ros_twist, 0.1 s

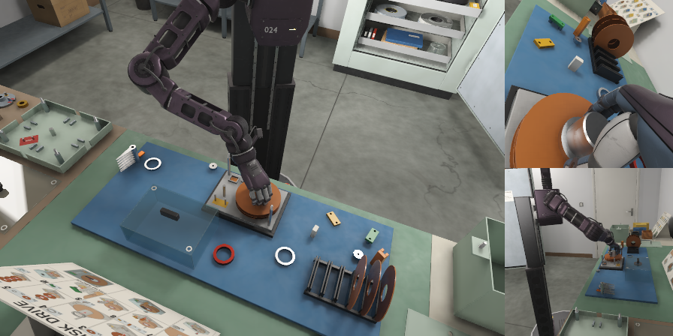R 466 -98 76, 2 2 -100, 87 50 2, 46, tips 13 8 105, 18 68 106, 3 66 106, -11 60 102, -23 62 92. Base. Camera 1006 -228 799, -66 13 -74, 14 99 5

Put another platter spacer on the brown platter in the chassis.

twist: {linear: {x: 0.000, y: 0.000, z: 0.000}, angular: {x: 0.00, y: 0.00, z: 0.00}}
gripper: {position: 0.050}
thumb: {thumb_x: 0.001, thumb_y: -0.027, thumb_z: 0.000}
index: {index_x: 0.001, index_y: 0.024, index_z: -0.003}
middle: {middle_x: -0.001, middle_y: 0.028, middle_z: 0.002}
ring: {ring_x: 0.000, ring_y: 0.025, ring_z: 0.000}
little: {little_x: 0.000, little_y: 0.026, little_z: 0.000}
cmd_vel: {linear: {x: 0.000, y: 0.000}, angular: {z: 0.00}}
